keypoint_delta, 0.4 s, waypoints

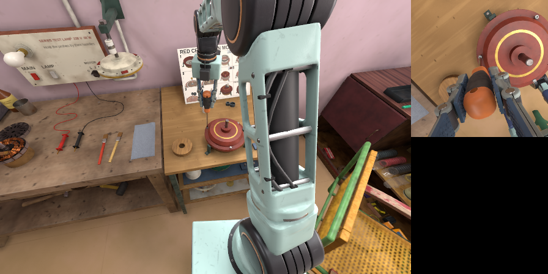R 7 445 542, 1 100 -1, 99 -1 -17, 31. Base. Camera 669, 0 78 62, 100 0 0

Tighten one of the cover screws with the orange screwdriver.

R502508499533500505466500497 B500500500
